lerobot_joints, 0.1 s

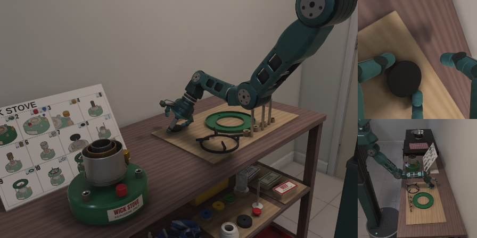R joints 4 31 65 36 -83 44, 672 27 39, 64 0 -77, 38 -87 32, 77, tips 0 -46 152, 41 24 152, -40 23 152. Torso joints 742. Base. Camera -282 750 557, 72 -57 -39, -64 -77 -6
{"j1.pos": 4.2, "j2.pos": 31.3, "j3.pos": 65.0, "j4.pos": 35.5, "j5.pos": -83.1, "j6.pos": 43.8, "grip.pos": 52, "thumb_x.pos": 0.0, "thumb_y.pos": -46.3, "thumb_z.pos": 152.3, "index_x.pos": 40.7, "index_y.pos": 23.5, "index_z.pos": 152.1, "middle_x.pos": -40.2, "middle_y.pos": 23.2, "middle_z.pos": 152.2, "t1.pos": 742.2, "forward.pos": 0.0, "left.pos": 0.0, "turn_left.pos": 0.0}

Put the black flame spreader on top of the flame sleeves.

{"j1.pos": 4.2, "j2.pos": 31.3, "j3.pos": 65.1, "j4.pos": 35.4, "j5.pos": -83.0, "j6.pos": 43.8, "grip.pos": 37, "thumb_x.pos": 0.0, "thumb_y.pos": -35.9, "thumb_z.pos": 152.3, "index_x.pos": 30.7, "index_y.pos": 17.5, "index_z.pos": 152.1, "middle_x.pos": -30.2, "middle_y.pos": 17.2, "middle_z.pos": 152.2, "t1.pos": 742.1, "forward.pos": 0.0, "left.pos": 0.0, "turn_left.pos": 0.0}
